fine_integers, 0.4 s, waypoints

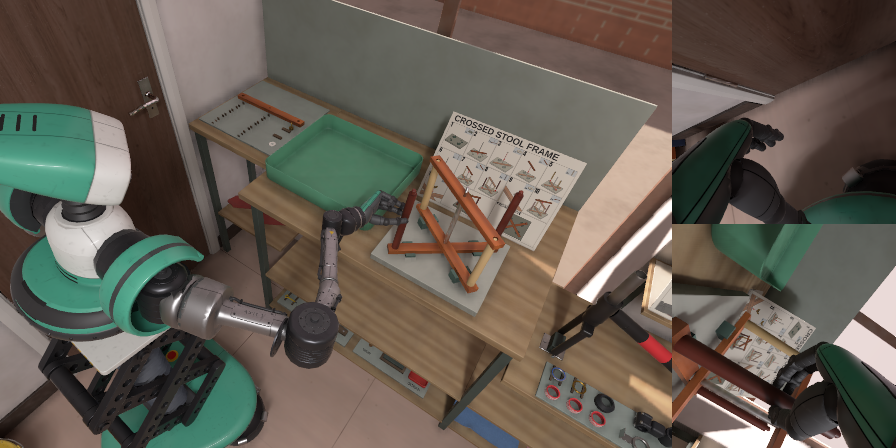R 636 -430 1024, 53 -84 -13, 84 54 -3, 17, tips 15 30 124, 24 62 125, 6 62 125, -10 43 55, -22 42 51. L -5 334 321, 5 -47 -88, 40 -80 45, 96, tips 15 12 123, 21 -106 124, 4 -106 125, -13 -107 122, -28 -104 102. Base. Camera -100 -701 1829, 55 37 -75, 61 -79 6
63642,-42990,102371,8267,15591,-7649,1727,1516,2984,12445,2391,6206,12500,630,6218,12535,-1007,4334,5546,-2195,4175,5061,-487,33371,32099,25929,5614,-683,9600,1507,1200,12308,2110,-10567,12423,397,-10621,12530,-1255,-10690,12154,-2814,-10438,10221,0,0,0

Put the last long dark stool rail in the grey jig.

63640,-42989,102399,8267,15587,-7649,2650,1512,2324,12458,2454,6911,12505,649,6930,12551,-1013,4248,5734,-2176,4125,5213,-482,33386,32102,25929,5613,-683,9600,1502,1195,12310,2112,-10563,12425,397,-10616,12531,-1257,-10692,12153,-2815,-10435,10223,-21,2,-4
